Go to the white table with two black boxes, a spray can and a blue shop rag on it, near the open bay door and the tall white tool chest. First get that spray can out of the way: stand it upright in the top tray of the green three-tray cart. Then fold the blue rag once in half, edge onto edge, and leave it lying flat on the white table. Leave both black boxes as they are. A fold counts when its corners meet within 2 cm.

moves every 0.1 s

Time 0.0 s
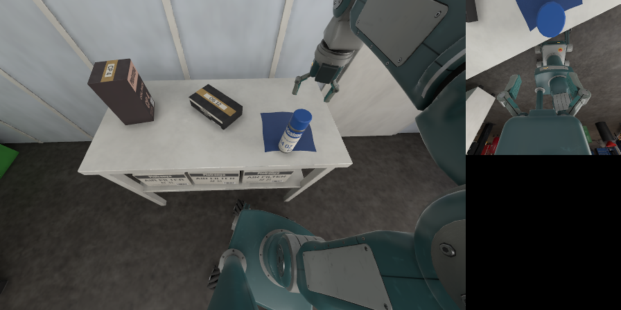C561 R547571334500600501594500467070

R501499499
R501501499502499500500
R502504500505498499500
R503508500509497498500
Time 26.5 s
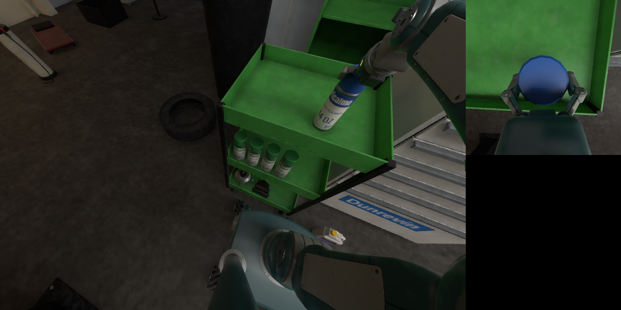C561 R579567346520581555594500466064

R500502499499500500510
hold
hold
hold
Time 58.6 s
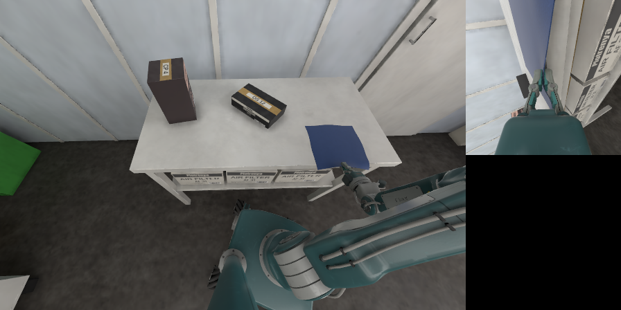C561 R615652322500542591500591458002

R499497501497500500500
R499495502493500500500
R500492504488499500500
R500489505485499500500
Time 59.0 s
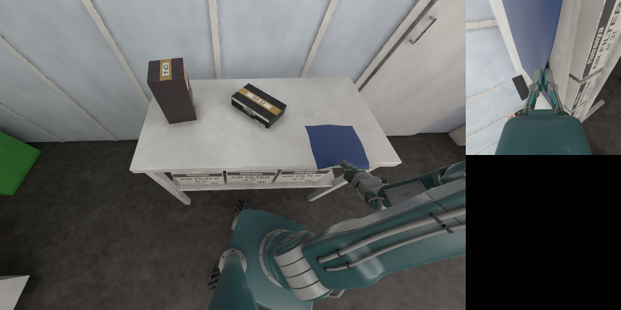C561 R615650324499554584500584446002

R499488506483500500500
R500488506482500500500
R500489506482500500500
R500490507482500500500
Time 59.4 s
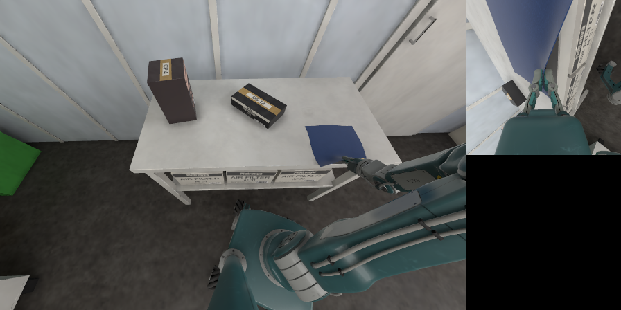C561 R615646326500572570500570428002

R500491508482500500500
R500492508483500501500
R500494508484500501500
R499495508484500500500
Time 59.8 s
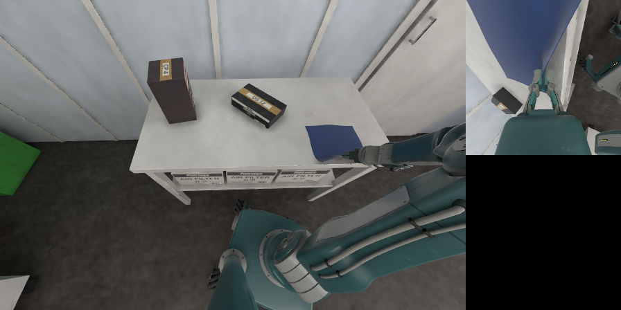C561 R615643331499589546500546411002

R499495509483500500500
R500496510482500500500
R501497509482500500500
R500498507484500500500
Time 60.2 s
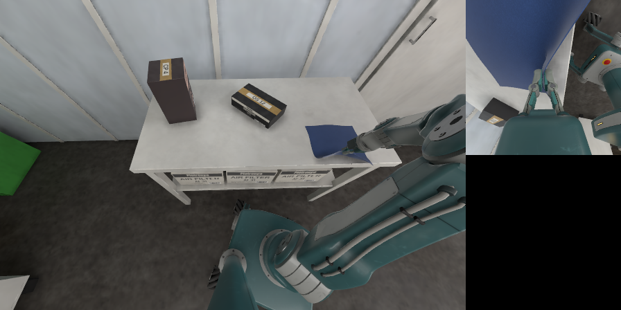C561 R615642335500598522501522402002

R500498509486501500500
R500499513488501500500
R500500515490500500500
R500501515491500500500
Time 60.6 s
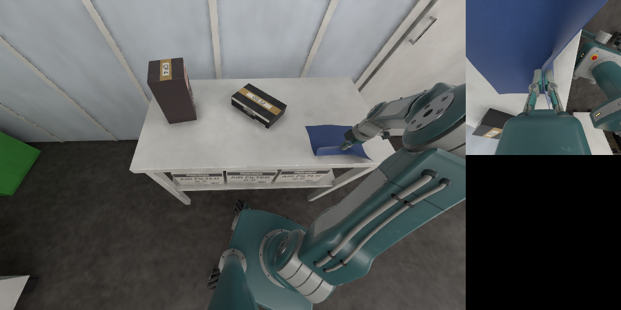C561 R615642341500600504500504400002

R500502515493500500500
R500502514
R499502514
R500502514
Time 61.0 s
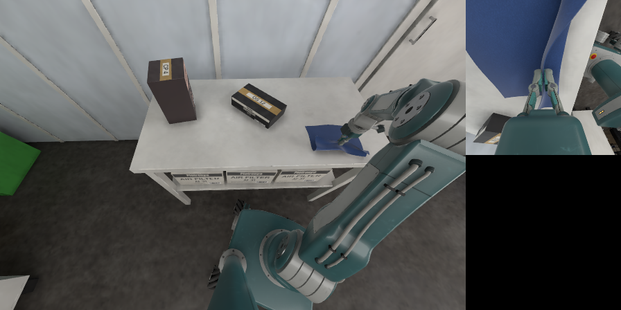C561 R615643347500600500500500400002

R500503514
R500502514
R500501513
R500500512
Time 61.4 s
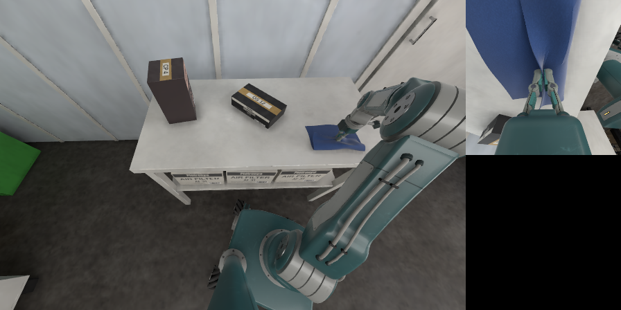C561 R615645354500600500500500400002

R500500509
hold
hold
hold
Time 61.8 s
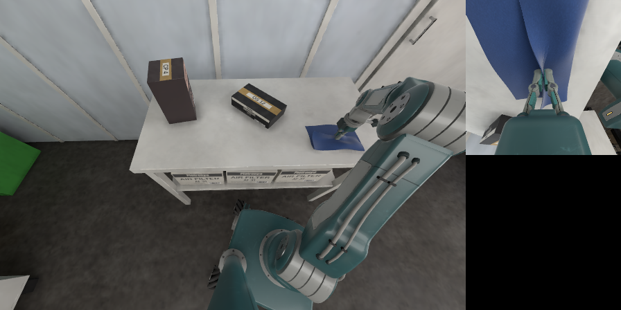C561 R615645356500600500500500400002

hold
hold
R501498498
hold
hold
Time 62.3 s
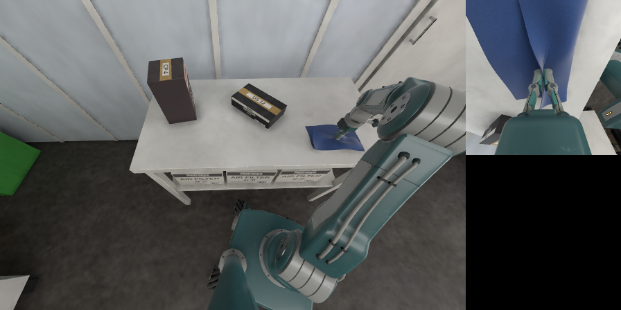C561 R616645356500600500500500400002

R500498500
R500496505502500500500
R500493511503500500500
R500492513503500500500
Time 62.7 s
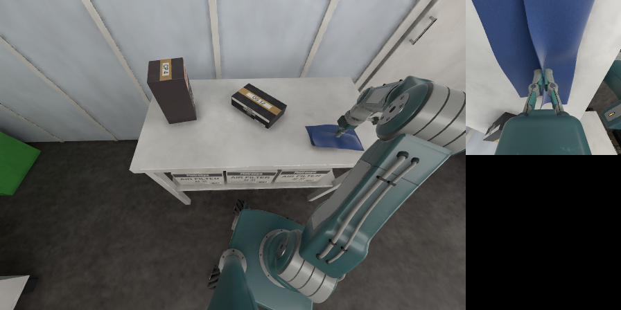C561 R616644359500600502500502400002

R500492512503500500500
R500495507
R500497501501500500500
R500499499
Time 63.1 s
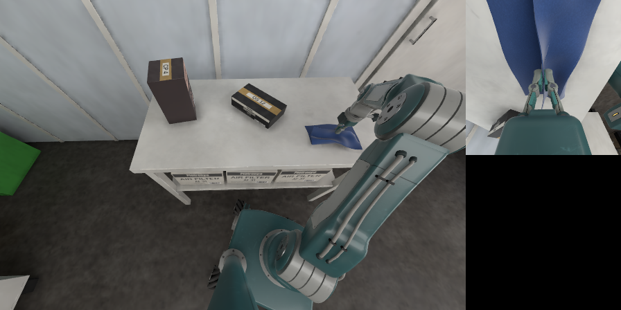C561 R616642362500600505500505400002

hold
hold
R499498499
hold
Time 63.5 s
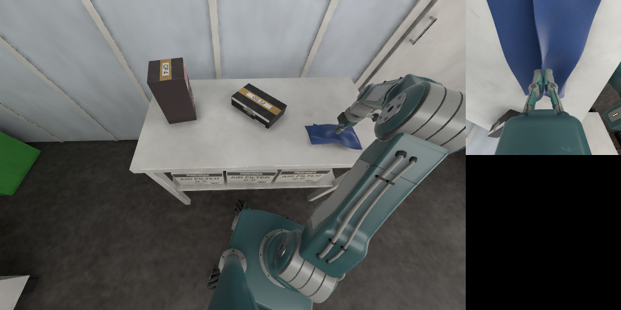C561 R615642362500600505500505400002

R499498499
hold
hold
hold
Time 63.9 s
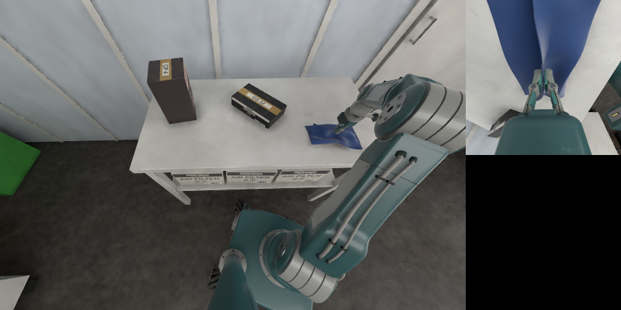C561 R615642362500600505500505400002

hold
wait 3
R505499498501500503500
R510500498502500506500
R513501499501500506500
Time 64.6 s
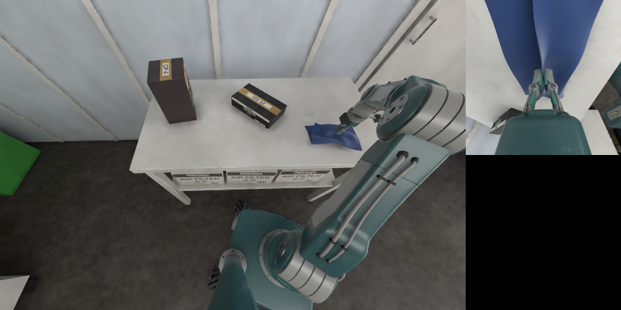C561 R617642362496600506499506400002

R513500502498501504500
R510498508495502500500
R507496513492502496500
R503496515490502494500
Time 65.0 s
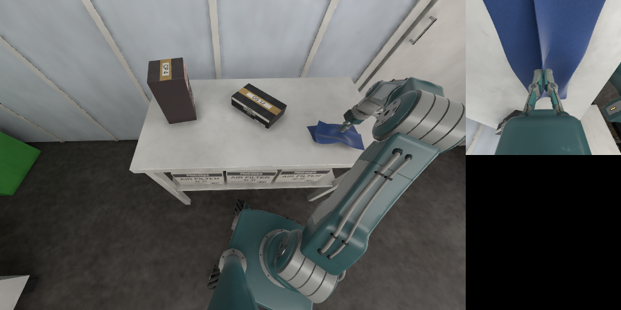C561 R622642365495600500497499400002

R500497515490501494500
R495497513492499494500
R489498511494498494500
R488499509496497494500
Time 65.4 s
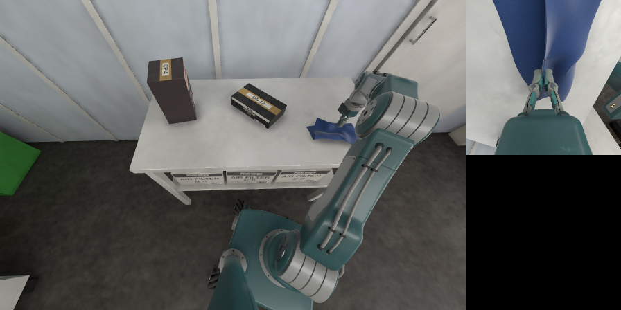C561 R621641371503599488497488401002

R489500507497497496500
R494499504498499498500
hold
R500498499
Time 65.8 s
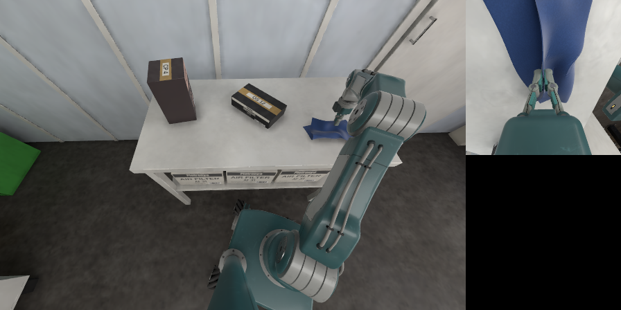C561 R617642374509598484498484401002

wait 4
R500499499
hold
hold
hold
R501498498501498501500
R503498496503495503500
R504498494506493505500
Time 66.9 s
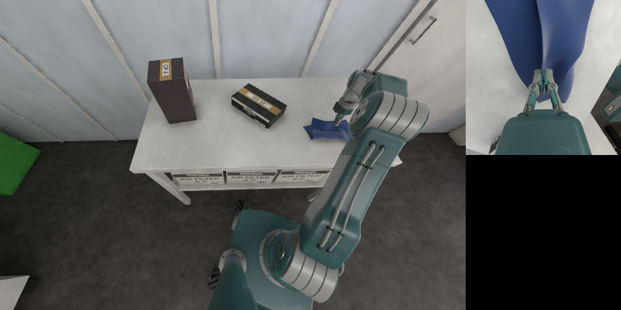C561 R618642373507599486502486401002

R505498492507491507500
R506498491508489508500
R506498491509488509500
R505498492509488509500
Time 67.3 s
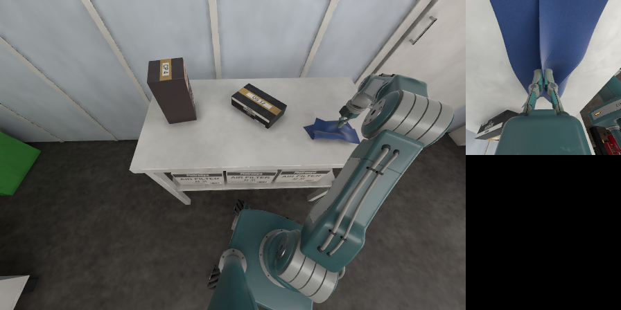C561 R620642370496600498519499402002

R505497491508489508500
R505497488505489510500
R504496485501489512500
R503495482498490513500
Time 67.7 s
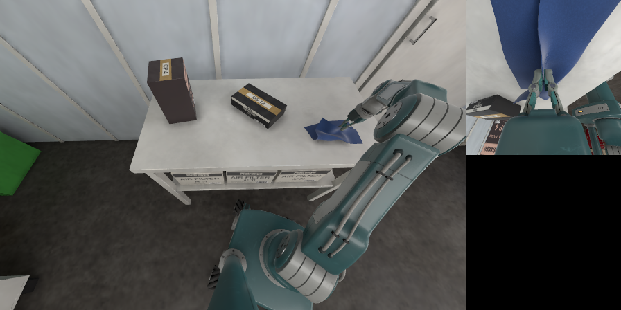C561 R622641365481598504535510407002

R502494481497491513500
R502495483497492512500
R500496487496494510500
R494498495495498505500
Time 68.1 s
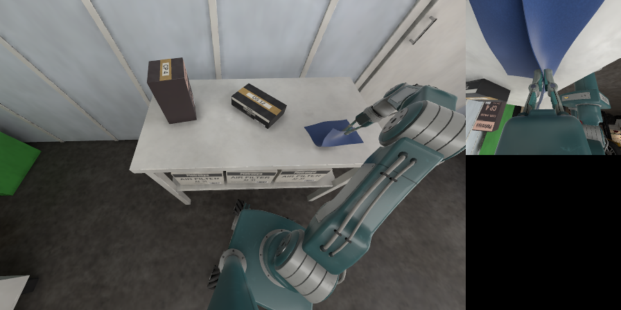C561 R623640358464593495543512411002

R489500503495502499500
R486501508495504497500
R486500508495505497500
R488500507495504497500
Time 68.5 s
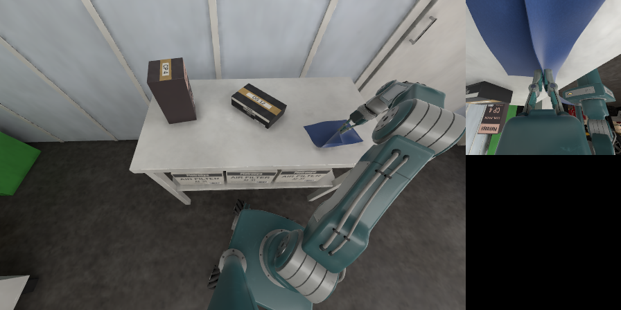C561 R618640361466593490539504408002

R491500505496503497500
R494499503498502498500
hold
hold
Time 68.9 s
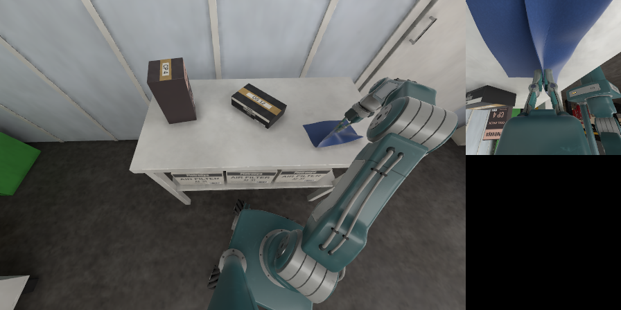C561 R615640363468594488536500407002

hold
hold
hold
hold
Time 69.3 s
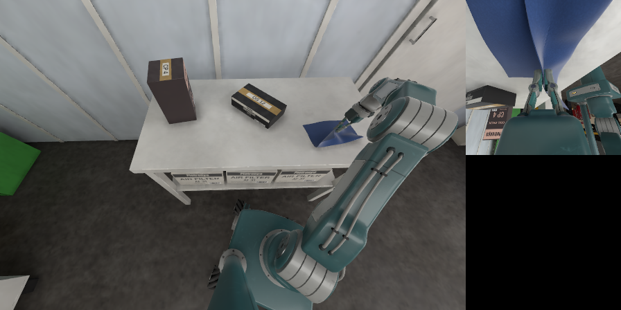C561 R615640363468594488536500407002

hold
hold
hold
hold
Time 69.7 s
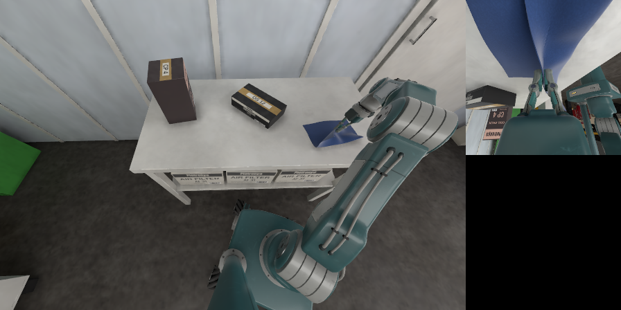C561 R615640363468594488536500407002

hold
hold
R498499502499502500500
R497500506497504501500
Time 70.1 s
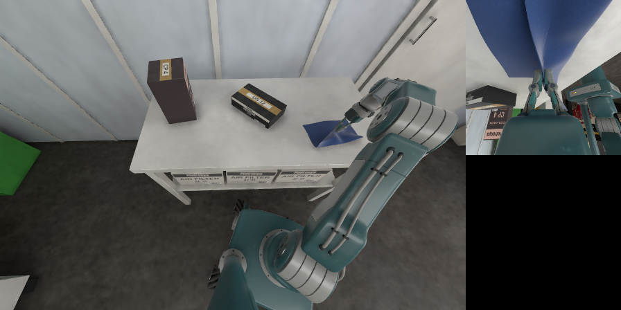C561 R615641363468594488535499406002

R495501509496504501500
R495501509497504501500
R495501508497504500500
R496500507497504500500
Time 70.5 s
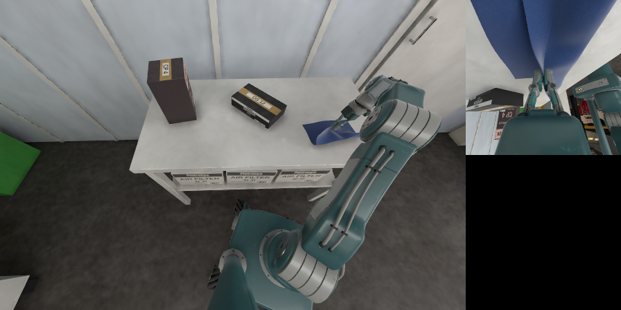C561 R613642367466593485529495404002

hold
hold
hold
hold
hold
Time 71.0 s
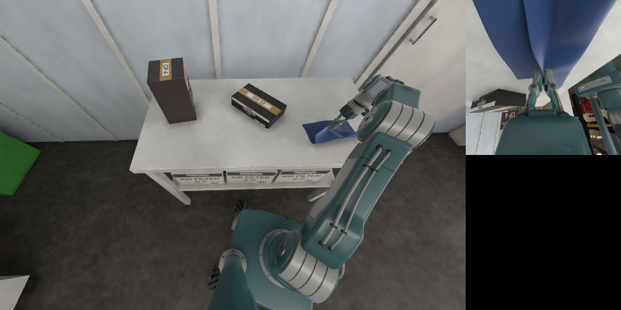C561 R612642368466592484527493404002

R504498504498500499500
R508496509496499497500
R510496511495498496500
R511496511495497496500
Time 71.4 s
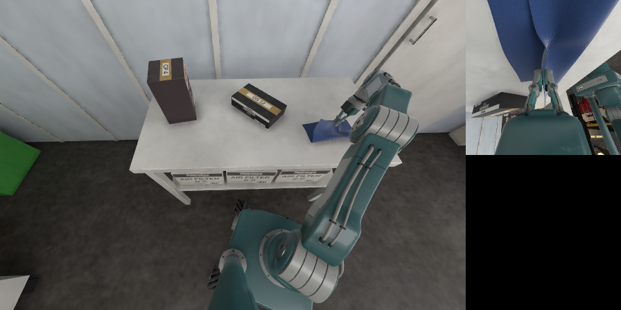C561 R615641372469593479528488405002

R510497511495498497500
R507497510496501497500
R503498508500506498500
R500499507504512500500
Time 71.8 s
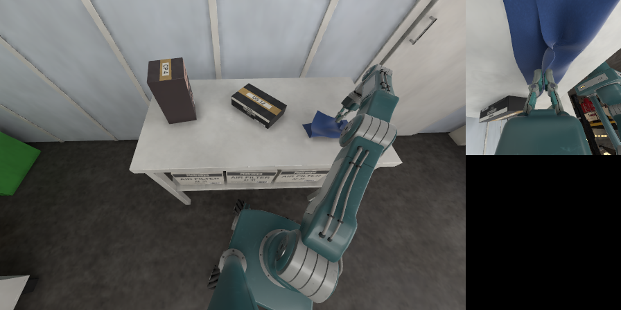C561 R618640376472593476525482405002

R499500507506515501500
R499501507506516500500
R502504507506513496500
R506506507505509492500
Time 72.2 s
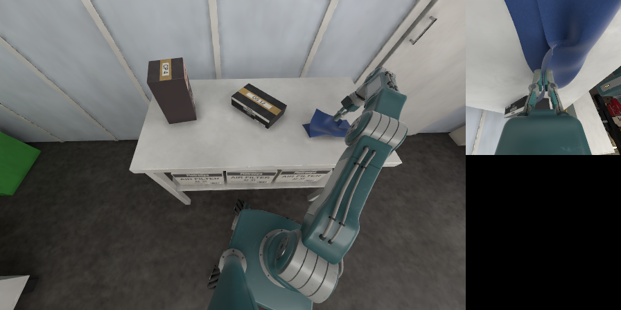C561 R619642380471595491502492400002

R506507506504505492500
R505505504503503493500
hold
hold
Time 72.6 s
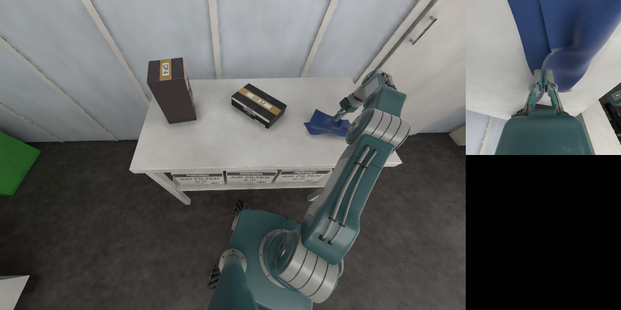C561 R621644382479598495497495400002

hold
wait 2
R499497498499498501500
R499496496498496501500
R498494494497493502500
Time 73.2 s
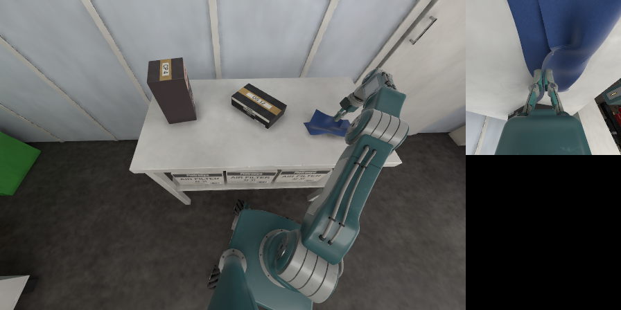C561 R621644381478597492502493400002

R497491493496490504500
R496490492495488505500
R496490490494487505500
R496491491494488505500
